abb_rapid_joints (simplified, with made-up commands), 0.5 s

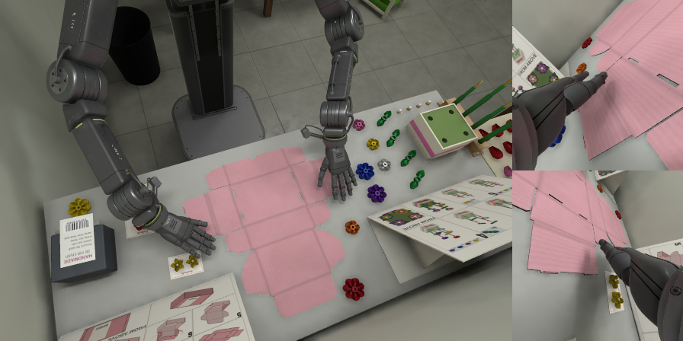R joints 46 36 -49 60 -102 48 128, 632 -260 793, 14 -7 -99, 62 79 3, 23, tips 47 87 62, 22 118 84, 4 127 88, -15 122 82, -33 102 74. L joints 32 31 -45 86 20 -58 40, 591 188 782, 4 -1 -100, -100 2 -4, 42, tips 57 -73 73, 29 -123 78, 5 -132 82, -19 -124 78, -42 -104 68. Torso joints 733. Base. Camera 794 -175 1584, -32 19 -93, 34 94 7
T_ROB_R: MoveAbsJ [45.7,36.2,-48.5,59.9,-101.8,47.8,127.9], v10, fine, tool0;
T_ROB_R: g_MoveTo 22.7;
T_ROB_R: Set_thumb [46.7,87.2,62.5];
T_ROB_R: Set_index [22.1,118.4,84.2];
T_ROB_R: Set_middle [3.7,126.8,88.5];
T_ROB_R: Set_ring [-15.1,121.9,81.6];
T_ROB_R: Set_little [-32.7,101.6,73.8];
T_ROB_L: MoveAbsJ [31.9,31.2,-44.5,85.8,19.7,-58.3,40.0], v10, fine, tool0;
T_ROB_L: g_MoveTo 41.5;
T_ROB_L: Set_thumb [57.5,-73.3,72.8];
T_ROB_L: Set_index [28.6,-122.9,78.1];
T_ROB_L: Set_middle [5.1,-132.0,81.8];
T_ROB_L: Set_ring [-19.4,-124.0,78.2];
T_ROB_L: Set_little [-41.5,-104.3,68.5];
Set_torso [733.3];
Set_base [0.0,0.0,0.0];

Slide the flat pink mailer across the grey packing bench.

T_ROB_R: MoveAbsJ [45.0,32.8,-48.2,53.1,-100.0,45.5,122.0], v60, fine, tool0;
T_ROB_R: g_MoveTo 23.0;
T_ROB_R: Set_index [22.3,119.9,82.0];
T_ROB_R: Set_middle [3.7,128.5,86.1];
T_ROB_R: Set_little [-33.1,103.1,71.4];
T_ROB_L: MoveAbsJ [31.0,29.7,-45.0,81.7,18.1,-54.6,39.9], v50, fine, tool0;
T_ROB_L: g_MoveTo 41.8;
T_ROB_L: Set_thumb [57.6,-73.6,73.6];
T_ROB_L: Set_index [28.7,-123.1,78.1];
T_ROB_L: Set_middle [5.1,-132.1,81.6];
T_ROB_L: Set_ring [-19.5,-124.0,78.2];
T_ROB_L: Set_little [-41.6,-104.4,68.5];
Set_base [0.1,-0.2,0.0];
